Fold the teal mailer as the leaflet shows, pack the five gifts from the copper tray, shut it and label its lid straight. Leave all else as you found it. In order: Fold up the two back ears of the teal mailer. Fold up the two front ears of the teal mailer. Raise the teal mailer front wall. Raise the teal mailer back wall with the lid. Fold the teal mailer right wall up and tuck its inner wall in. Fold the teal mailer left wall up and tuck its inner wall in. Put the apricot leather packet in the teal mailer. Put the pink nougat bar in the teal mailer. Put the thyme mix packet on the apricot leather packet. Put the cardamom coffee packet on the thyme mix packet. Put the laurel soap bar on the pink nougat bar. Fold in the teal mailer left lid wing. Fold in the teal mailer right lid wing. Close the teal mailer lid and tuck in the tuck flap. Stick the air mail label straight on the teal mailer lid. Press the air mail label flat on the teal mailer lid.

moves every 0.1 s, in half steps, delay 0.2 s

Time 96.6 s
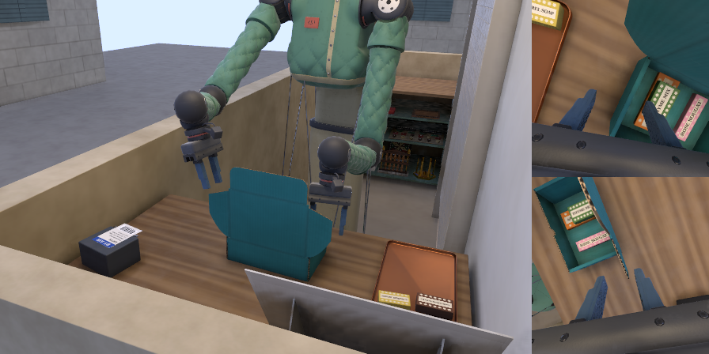C523 R467619522525595483444500417040e453590657 L549646505496597474401499512068e598631631

L592500460498442498500
L583506455500444498500
L577510445500444498500
L574514435498442498500
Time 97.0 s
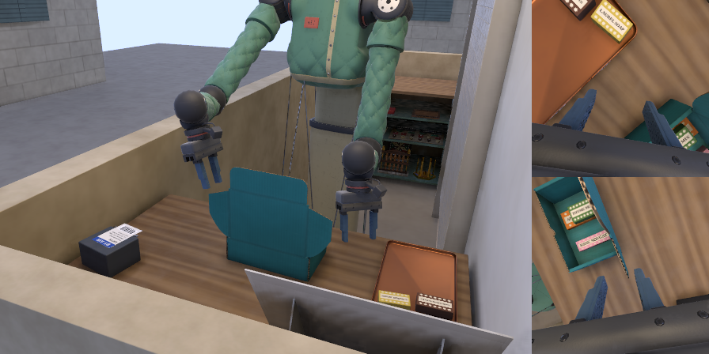C523 R467619522525595483444500417040e453590657 L569647496508596475405500470068e597629627

L570516431498444498500
L566516434498446500500
L566516434498444500500
L560514438498448498500
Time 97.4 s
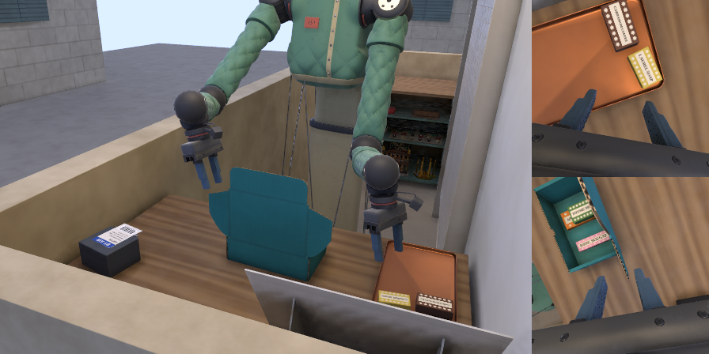C523 R467619522525595483444500417040e453590657 L586651481518596480426500433068e594621614

L555512444498454498500
L543508455498464498500
L532504468498474500500
L515500485498486500500
